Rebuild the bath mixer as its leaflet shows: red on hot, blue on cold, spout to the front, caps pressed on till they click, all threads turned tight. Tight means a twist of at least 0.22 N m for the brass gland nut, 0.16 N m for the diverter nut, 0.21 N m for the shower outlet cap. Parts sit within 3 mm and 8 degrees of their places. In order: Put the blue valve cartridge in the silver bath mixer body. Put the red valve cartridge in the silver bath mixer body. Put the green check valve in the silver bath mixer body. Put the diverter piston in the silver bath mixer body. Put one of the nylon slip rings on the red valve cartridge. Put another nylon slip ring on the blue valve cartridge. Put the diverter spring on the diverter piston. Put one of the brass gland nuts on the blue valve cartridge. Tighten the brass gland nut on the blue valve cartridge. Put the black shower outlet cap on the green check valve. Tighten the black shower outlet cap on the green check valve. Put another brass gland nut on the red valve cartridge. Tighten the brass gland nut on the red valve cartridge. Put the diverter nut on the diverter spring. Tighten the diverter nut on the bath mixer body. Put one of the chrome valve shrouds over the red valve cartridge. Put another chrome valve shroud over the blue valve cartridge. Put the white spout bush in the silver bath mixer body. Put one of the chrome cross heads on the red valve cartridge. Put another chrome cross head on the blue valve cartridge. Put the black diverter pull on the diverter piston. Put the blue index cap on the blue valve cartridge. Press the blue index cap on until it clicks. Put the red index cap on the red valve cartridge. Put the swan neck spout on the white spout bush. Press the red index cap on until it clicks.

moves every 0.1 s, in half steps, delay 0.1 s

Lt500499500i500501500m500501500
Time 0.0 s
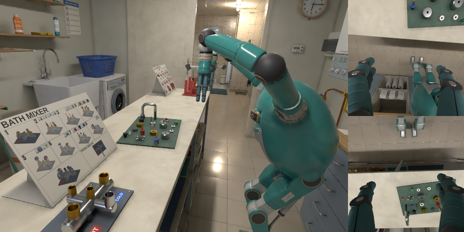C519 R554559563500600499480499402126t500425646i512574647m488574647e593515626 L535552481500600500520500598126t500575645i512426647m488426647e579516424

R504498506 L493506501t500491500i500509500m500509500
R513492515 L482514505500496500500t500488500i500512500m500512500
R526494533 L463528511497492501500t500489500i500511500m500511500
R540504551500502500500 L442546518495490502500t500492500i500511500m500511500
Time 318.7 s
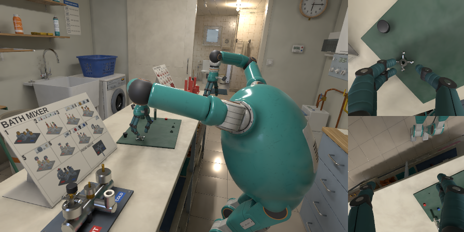C519 R559575572500600500444500417126t500425646i512574647m488574647e623528610 L464611506498600499572502569040t500529645i512472646m488472647e475542433

L505526504498500499500
L503534504
L502530501
L502520501
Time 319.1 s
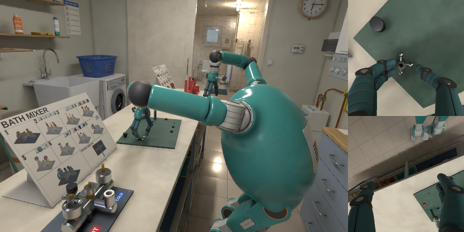C519 R559575572500600500444500417126t500425646i512574647m488574647e623528610 L465616507499600498572502569040t500529645i512472646m488472647e475544434

hold
L500502500
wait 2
Lt500495500i500504500m500505500
hold
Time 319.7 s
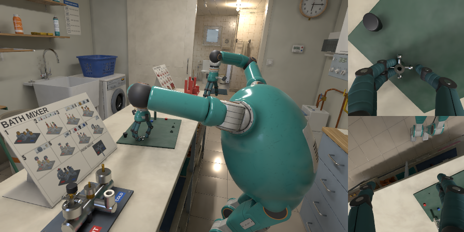C519 R559575572500600500444500417126t500425646i512574647m488574647e623528610 L465619507499600499572502569040t500529645i512472646m488472647e475546434

Lt500495500i500504500m500505500
Lt500495500i500504500m500505500
Lt500501500i500504500m500501500
Lt500497499i500501500m500502499
L500502500t500492498i500504499m500506498
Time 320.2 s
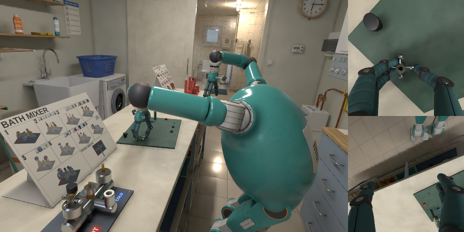C519 R559575572500600500444500417126t500425646i512574647m488574647e623528610 L465618507499600499572502569032t500525646i512476647m488477647e475546434

Lt500486496i500507498m500510497
Lt500486495i500509497m500510497
L497500496t500486495i500510497m500511497
L495496496t500487496
L496488498
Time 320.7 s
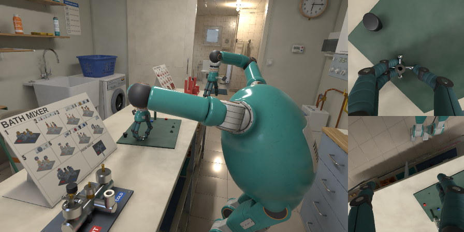C519 R559575572500600500444500417126t500425646i512574647m488574647e623528610 L465619507499600499572502569029t500522645i512476646m488478646e475546434

L499474502
L502460501
L500456500
L500466500
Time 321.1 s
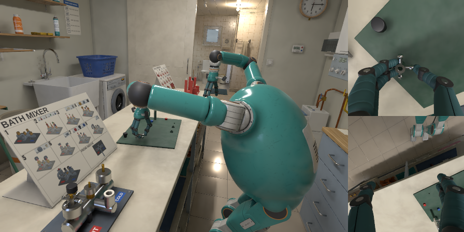C519 R559575572500600500444500417126t500425646i512574647m488574647e623528610 L464614506499600499572502569029t500523645i512476646m488478646e475544433

L500480500
L500492500
hold
hold
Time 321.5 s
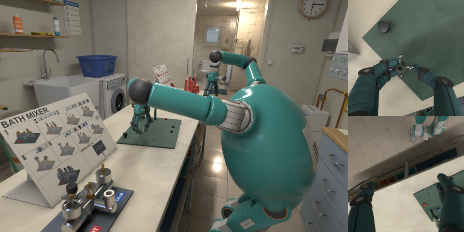C519 R559575572500600500444500417126t500425646i512574647m488574647e623528610 L464609506499600498572502569028t500523645i512476646m488478646e476542433

L500494487e502492487
L499486470500496500500e507484472
L497474443500492500500
L495468415500488500500
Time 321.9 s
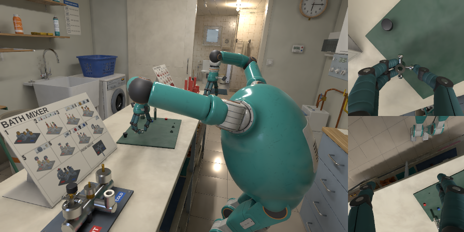C519 R559575572500600500444500417126t500425646i512574647m488574647e623527610 L464607503499600499571502570028t500523645i512476646m488478646e476540430

L492462394500484500500
L494464381498482499500
L495464379498482499500
L493464378498482499500
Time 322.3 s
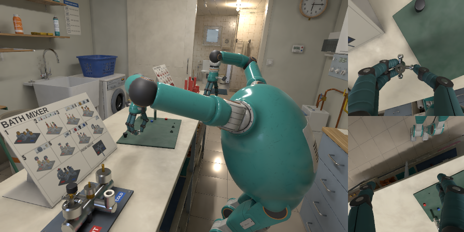C519 R559575572500600500444500417126t500425646i512574647m488574647e623528610 L463600482499600498563502578028t500523645i512476646m488478646e481537410

L493464378498480499500
L494464377498480499500
L494464377500482500500
L493466378498482499500
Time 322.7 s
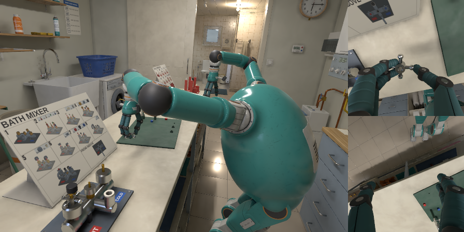C519 R559575572500600500444500417126t500425646i512574647m488574647e623528610 L461592456499600498551502586028t500523645i512476646m488478646e494537389

L493466378498482499500
L493466378498480499500
L493468378498480499500e560518451
L493474378497482501500
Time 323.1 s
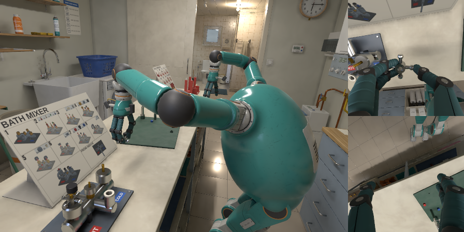C519 R559575572500600500444500417126t500425646i512574647m488574647e623528610 L459585429500600498539502592028t500523645i512476646m488478646e508538374

L493488387499484502500
L496498400498486499500
L497508429498490499500
L496512458497494501500
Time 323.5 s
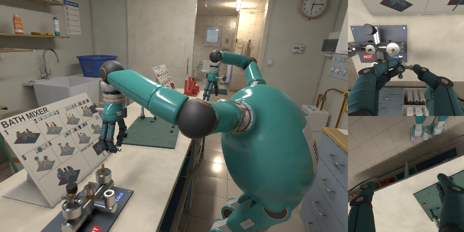C519 R559575572500600500444500417126t500425646i512574647m488574647e623528610 L458581405500600498527502596028t500523645i512476646m488478646e519541367

L497508483
L500502496
hold
hold
L489504504500498500500
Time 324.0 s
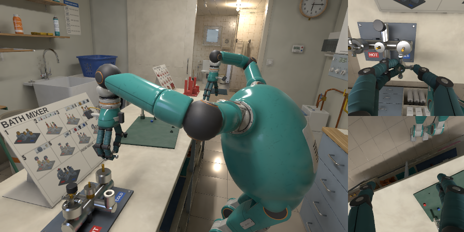C519 R559575572500600500444500417126t500425646i512574647m488574647e623528610 L458583399500600497525503597028t500523645i512476646m488478646e522542365

L477510506
L469522509
L469528509500498500500
L479528506
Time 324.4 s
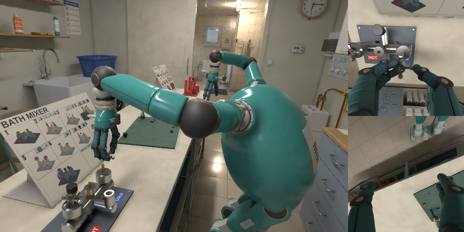C519 R559575572500600500444500417126t500425646i512574647m488574647e623528610 L453586400500600497524503597028t500523645i512476646m488478646e519541367

L493526501
L500528500e502508496
L503530499
L500528500
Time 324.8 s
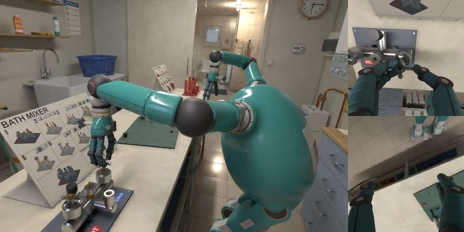C519 R559575572500600500444500417126t500425646i512574647m488574647e623528610 L451592401500600496523503597028t500523645i512476646m488478646e517541368

L500524500
L502514501
hold
hold
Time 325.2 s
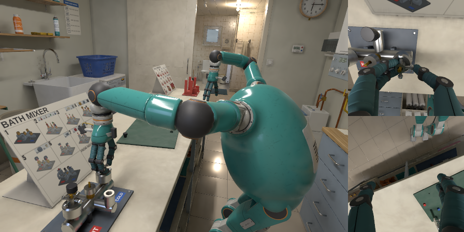C519 R559575572500600500444500417126t500425646i512574647m488574647e623528610 L451597401500600497523503597028t500523645i512476646m488478646e517542368

L500500500t500491497i500508498m500507498
Lt500497499i500503499m500503499
L500500500500502500500t500501500i500499500m500499500
Lt500502500i500498500m500498500
Lt500503500i500497500m500497500
L500498500i500497500m500497500
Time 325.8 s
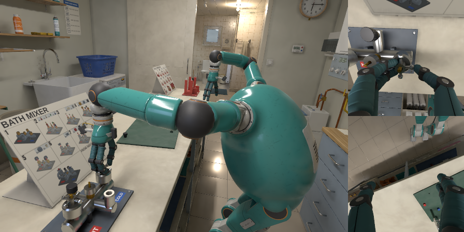C519 R559575572500600500444500417126t500425646i512574647m488574647e623528610 L451597401500600497524503597032t500524645i512475646m488476647e517542368

L500484500
L500468500500498500500t500501500
L500460500t500501500i500501500m500499500
L500462500t500501500
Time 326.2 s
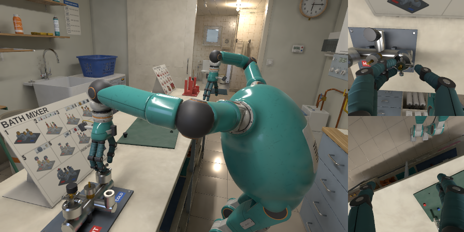C519 R559575572500600500444500417126t500425646i512574647m488574647e623528610 L451593401500600497523503597037t500527645i512472646m488474647e517541368

L500478500t500501500
Lt500501500
hold
hold
L499494515500502500500t500506500i500495500m500494500
